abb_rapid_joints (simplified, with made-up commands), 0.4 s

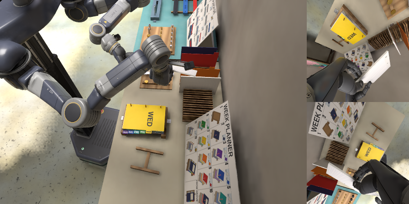R joints 15 90 -59 58 89 -100 140, 583 1 363, 5 85 -52, -7 -51 -86, 0, tips 15 37 124, 24 52 125, 6 52 125, -10 42 57, -22 41 52. L joints 21 95 -93 127 28 -85 -54, 476 17 359, 99 2 10, -10 48 87, 14, tips 15 -32 124, 23 -62 126, 6 -61 125, -10 -40 65, -22 -39 58. Torso joints 627. Base. Camera 694 -528 956, -19 52 -84, 96 28 -5
T_ROB_R: MoveAbsJ [14.6,89.5,-59.3,58.4,89.3,-100.5,140.1], v10, fine, tool0;
T_ROB_R: g_MoveTo 0.0;
T_ROB_R: Set_thumb [15.3,37.0,124.3];
T_ROB_R: Set_index [24.3,51.7,125.1];
T_ROB_R: Set_middle [6.3,52.0,125.2];
T_ROB_R: Set_ring [-10.3,41.6,56.7];
T_ROB_R: Set_little [-21.6,40.7,51.8];
T_ROB_L: MoveAbsJ [21.5,94.8,-93.0,126.5,27.9,-85.0,-54.3], v10, fine, tool0;
T_ROB_L: g_MoveTo 14.4;
T_ROB_L: Set_thumb [15.1,-32.2,124.0];
T_ROB_L: Set_index [23.4,-61.8,125.7];
T_ROB_L: Set_middle [6.3,-61.4,125.0];
T_ROB_L: Set_ring [-10.3,-40.3,64.6];
T_ROB_L: Set_little [-21.9,-39.5,57.7];
Set_torso [627.2];
Set_base [0.0,0.0,0.0];

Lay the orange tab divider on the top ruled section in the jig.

T_ROB_R: MoveAbsJ [25.1,85.0,-58.6,62.8,91.9,-100.4,132.6], v200, fine, tool0;
T_ROB_R: Set_thumb [17.2,57.5,116.5];
T_ROB_R: Set_index [21.6,42.6,121.4];
T_ROB_R: Set_middle [5.4,43.0,120.3];
T_ROB_R: Set_ring [-10.3,42.6,55.7];
T_ROB_R: Set_little [-21.2,40.8,51.6];
T_ROB_L: MoveAbsJ [23.1,92.7,-89.5,131.1,30.9,-88.6,-50.1], v80, fine, tool0;
T_ROB_L: Set_thumb [14.4,-31.9,123.8];
T_ROB_L: Set_index [23.4,-61.7,125.7];
T_ROB_L: Set_middle [6.4,-61.5,125.0];
T_ROB_L: Set_ring [-10.3,-40.6,66.0];
T_ROB_L: Set_little [-21.6,-39.6,58.1];
Set_torso [628.5];
Set_base [0.0,0.1,0.0];
